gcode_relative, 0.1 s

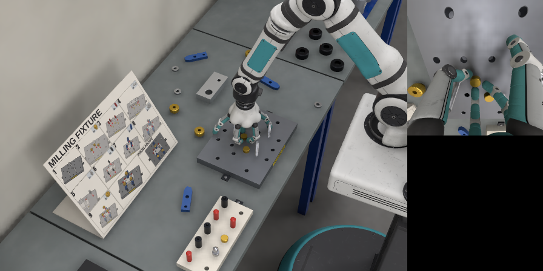R 493 -13 39, 0 0 -100, -52 86 0, 29, tips 0 -22 145, 90 -29 144, 14 18 145, -13 18 145, -91 -29 144. Base. Camera 43 1153 1497, 30 -58 -76, -90 -43 -2

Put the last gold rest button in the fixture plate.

G91 G1 X0.5 Y-0.9 Z5.0 A0.0 B0.0 C0.0 S30.3
M100 (thumb) 0.0 -0.4 0.9
M100 (index) 3.1 -1.1 -3.1
M100 (little) -5.2 -2.0 -3.1
